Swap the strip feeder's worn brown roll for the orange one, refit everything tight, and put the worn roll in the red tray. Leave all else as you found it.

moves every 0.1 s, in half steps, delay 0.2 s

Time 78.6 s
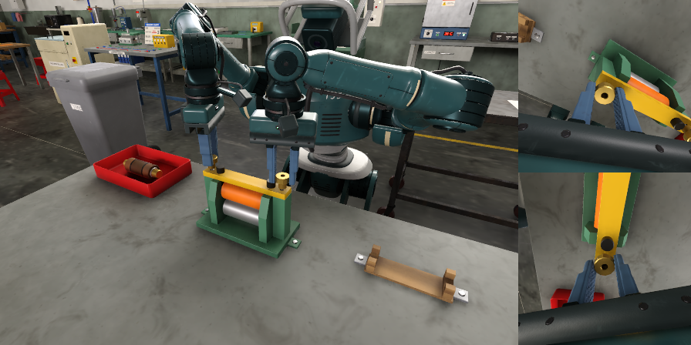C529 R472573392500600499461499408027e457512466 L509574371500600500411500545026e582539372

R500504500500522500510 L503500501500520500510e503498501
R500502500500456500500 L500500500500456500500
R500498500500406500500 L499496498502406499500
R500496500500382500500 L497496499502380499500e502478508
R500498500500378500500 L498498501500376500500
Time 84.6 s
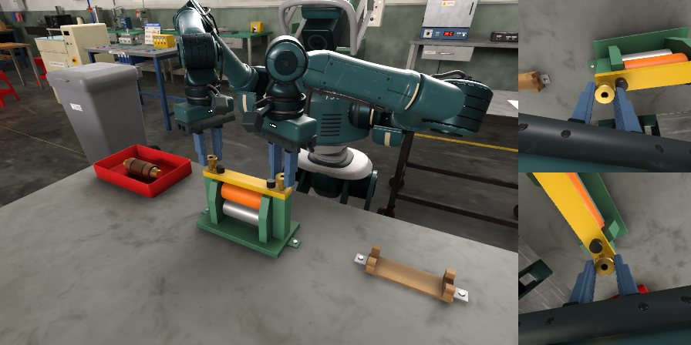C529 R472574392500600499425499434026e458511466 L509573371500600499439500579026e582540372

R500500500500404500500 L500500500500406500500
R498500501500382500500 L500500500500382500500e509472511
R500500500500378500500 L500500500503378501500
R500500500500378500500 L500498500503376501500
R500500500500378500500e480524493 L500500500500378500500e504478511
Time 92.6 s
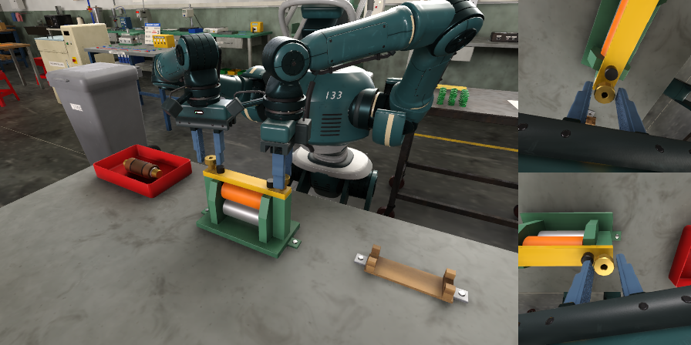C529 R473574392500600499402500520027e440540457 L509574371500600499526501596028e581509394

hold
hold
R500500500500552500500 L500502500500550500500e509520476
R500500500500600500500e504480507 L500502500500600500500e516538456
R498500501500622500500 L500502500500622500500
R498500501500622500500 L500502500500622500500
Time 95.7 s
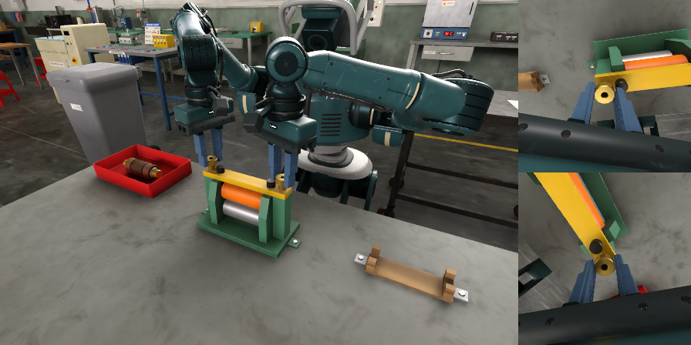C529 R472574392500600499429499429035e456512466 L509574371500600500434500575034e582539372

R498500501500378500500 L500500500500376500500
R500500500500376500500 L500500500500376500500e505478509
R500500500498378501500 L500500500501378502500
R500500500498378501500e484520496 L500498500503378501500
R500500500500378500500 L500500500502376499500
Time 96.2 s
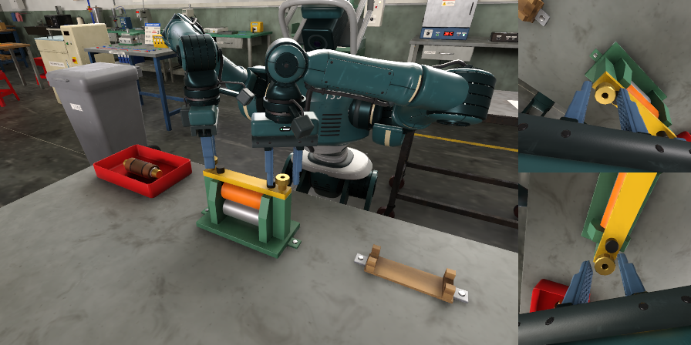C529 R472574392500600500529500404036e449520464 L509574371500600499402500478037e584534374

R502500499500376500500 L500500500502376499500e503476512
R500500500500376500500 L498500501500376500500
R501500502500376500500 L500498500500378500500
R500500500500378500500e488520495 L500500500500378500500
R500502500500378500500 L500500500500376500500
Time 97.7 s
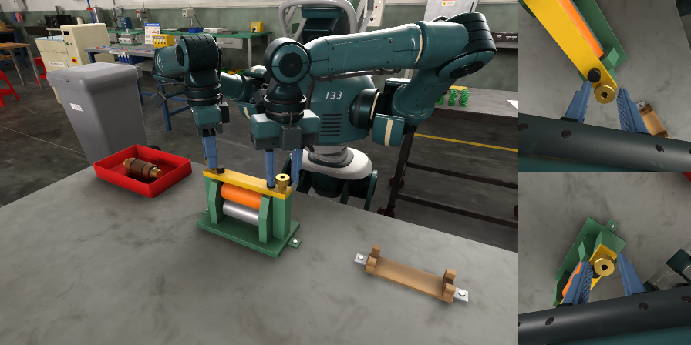C529 R472574392500600500452501588036e441537458 L509574371500600500591500542037e583515387

R500502500501386502464 L500500500502386499463
R500500500501426502500 L498500501500428500500
R500500500500472500500 L500500500500472500500
hold
R500500500500508500500e501488506 L500500500500508500500
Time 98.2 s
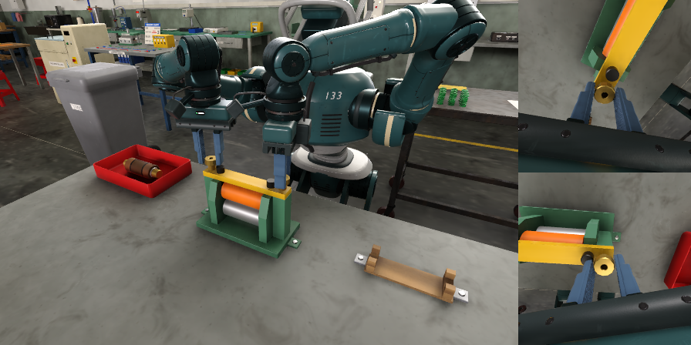C529 R473574392500600499402500518027e440540457 L509574371500600499525501597027e582511392

R500500500500548500500e505468513 L500500500500548500500
R500500500500592500500 L500500500500592500500
R498500501500614500500 L500500500500614500500
R498500501500616500500e505480509 L500500500498616501500
R498500501500616500500 L500500500498616501500
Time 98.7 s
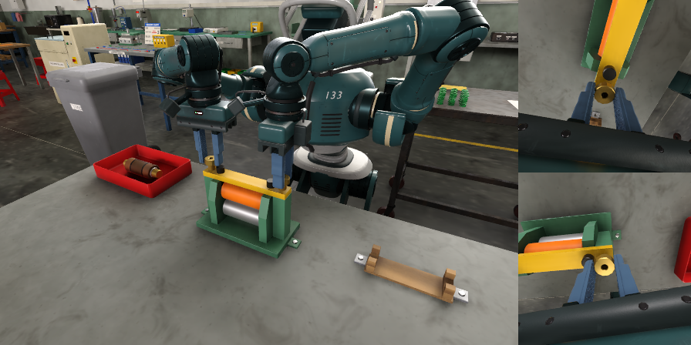C529 R473574392500600499419500558027e441535459 L509574371500600500564500577027e583514388

R498500501499618498500 L500500500498618501500e505522481
R498500501499618498500 L500500500498618501500
R498500501499618498500e508478509 L500500500498616501500
R498500501500618500500 L500500500499616503500
R498500501500616500500 L500500500499616503500
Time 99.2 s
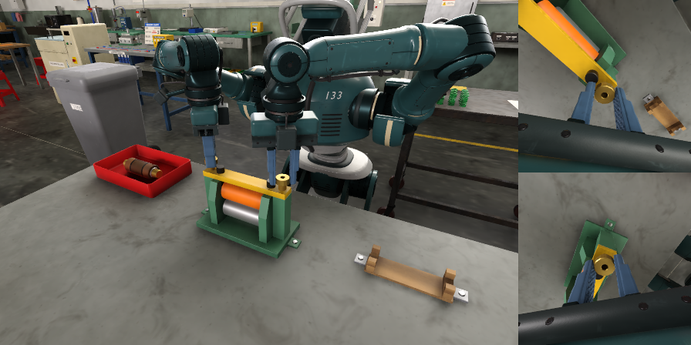C529 R473574392500600499511501599027e443530461 L509574371500600500598499482027e584521382

R498500501500616500500 L500500500501618502500e503522485
R498500501500618500500e514474508 L500500500501618502500
R499500503502618499500 L500500500501616502500
R499500503502616499500 L500500500501616502500
R499500503502616499500 L500500500501616502500
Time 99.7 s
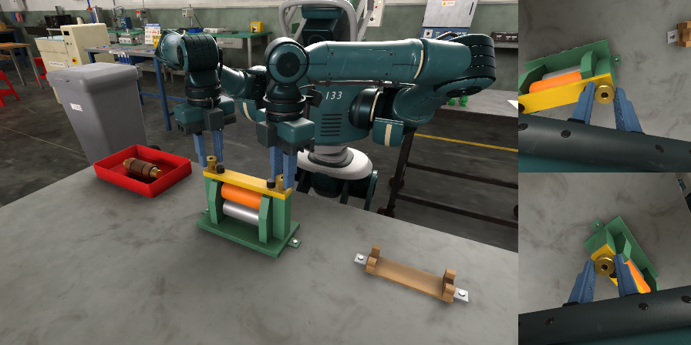C529 R473574392500600499592500538027e446524463 L509574371500600499532499405027e584527378

R499500503502618499500 L500500500501616502500e498518489
R499500503502618499500 L500500500500618500500
R499500503502616499500 L500500500498618501500
R499500503502616499500 L500500500498618501500
R500498500502616499500 L500500500498616501500
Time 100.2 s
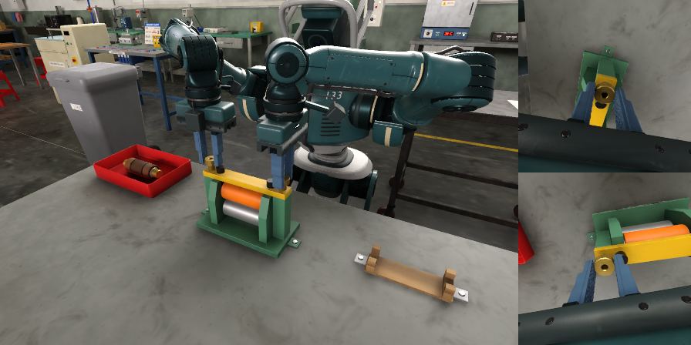C529 R472574392500600499578499438027e450519465 L509574371500600500432500426027e584533375

R500500500502618499500 L500500500500616500500e499514494
R500500500500618500500 L500500500500618500500
R500500500500618500500e521482504 L501500502500618500500
R500498500500612500500e507494500 L501502502500612500500
R500498500500574500500 L501502502500574500500
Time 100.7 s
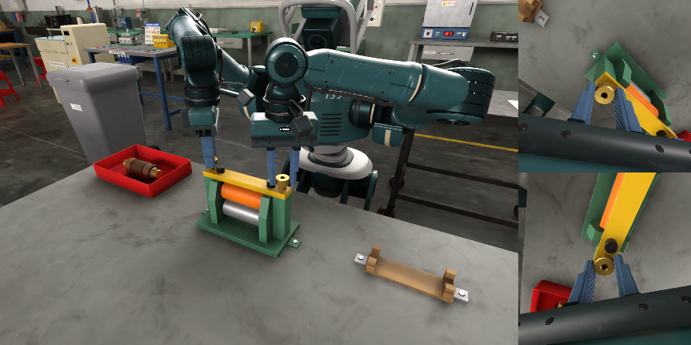C529 R472574392500600499486499401028e455513466 L509574371500600500402500522027e583537373

R500498500500530500500 L500502500501530502500
hold
hold
R500500500500532500500 L500500500500530500500
R500498500500556500500 L500500500500554500500
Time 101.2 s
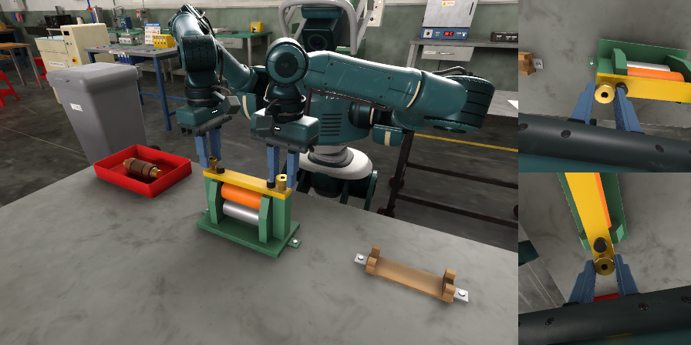C529 R472574392500600499446499416026e455513466 L509574371500600500420500560026e582539372

R500498500500544500500 L500500500500542500500
R500500500500518500500
hold
L500500500498504501500
hold
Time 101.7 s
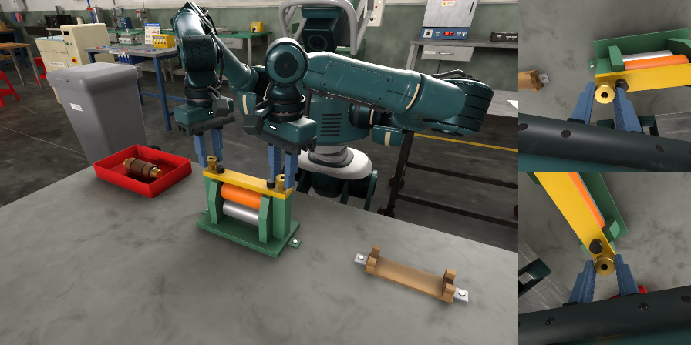C529 R472574392500600499426499433027e457511466 L509574371500600500437500578027e582540372

hold
R500500500500502500515 L500500500500502500515
hold
hold
hold
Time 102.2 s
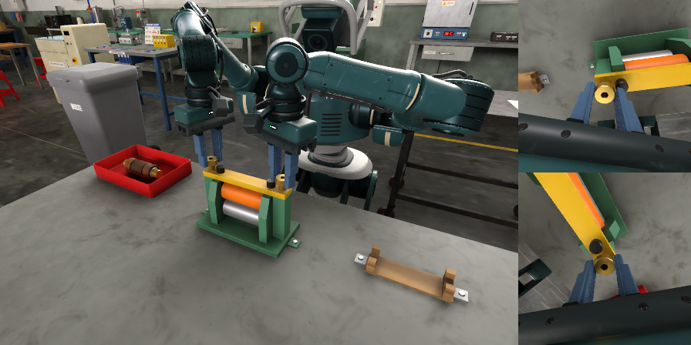C529 R472574392500600499426499433033e457511466 L509574371500600499438500579037e582540372

R500498500
R500490500 L502492499
R500478500 L503480501
R499464505500498500500 L506462503e505468513
R496454516500494500540 L516454504500500500540e514456517
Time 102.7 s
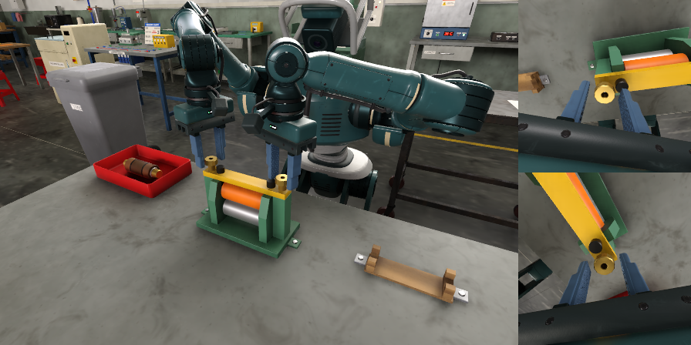C529 R472573392500600499425500434042e458511466 L509573371500600500439500579042e582539372

R489456541500486500540 L540454509500500500540e538460513
R482462566500478500540 L565462513500500500540e566466510
R478468582500474500534 L584468518500500500534e581476509
R476470590500472500500e453506583 L593470521e586486508
R475472593500470500500e445518580 L594472520e588482516
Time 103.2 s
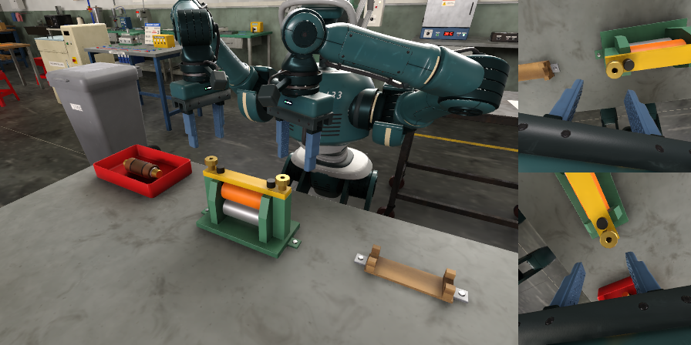C529 R469563403500600499434499425067e453508479 L520563373500600499439500579068e595530375

R475474588502472499500 L589472518e583486519
R482480568503478501500 L569478516e562496515
R488488544501486502500 L547486510502500499500e539502508
R493494520 L523494503
R498498508502498499500 L507498500
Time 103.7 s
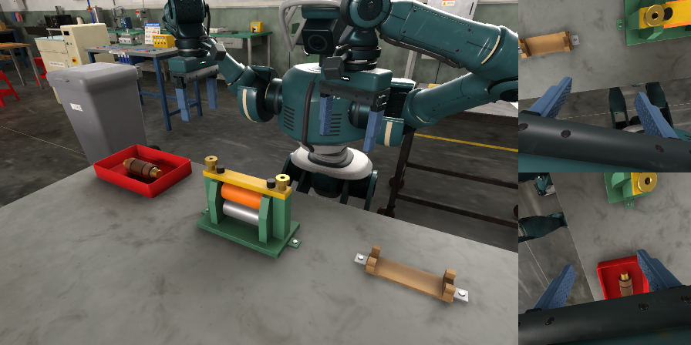C529 R464556424500600499453499412087e443511497 L541556378499600499439500579088e613528379

hold
hold
L500500500
hold
hold
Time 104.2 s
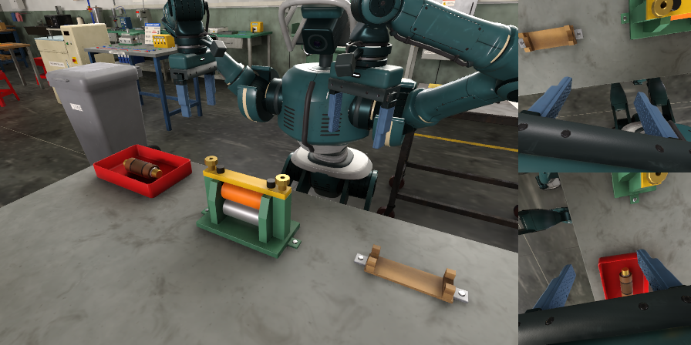C529 R463556425500600500454500411087e443512497 L543555378500600500439500579088e614528379

hold
hold
hold
hold
hold
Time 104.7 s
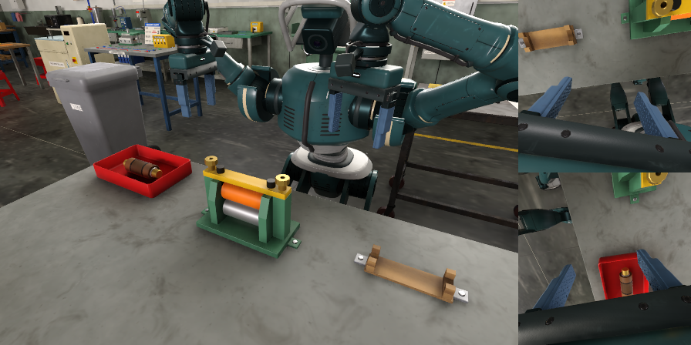C529 R463556425500600500454500411087e443512497 L543555378500600500439500579088e614528379

hold
hold
hold
hold
hold
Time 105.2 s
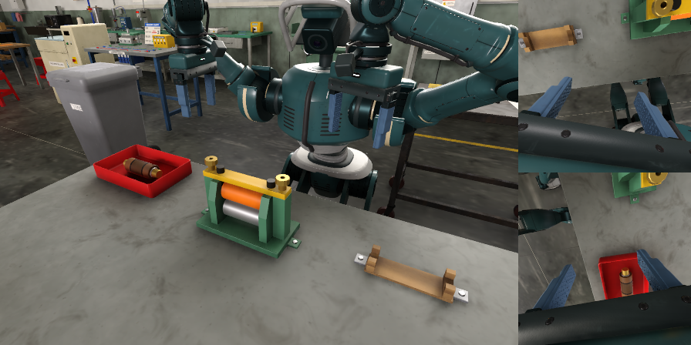C529 R463556425500600500454500411087e443512497 L543555378500600500439500579088e614528379

done
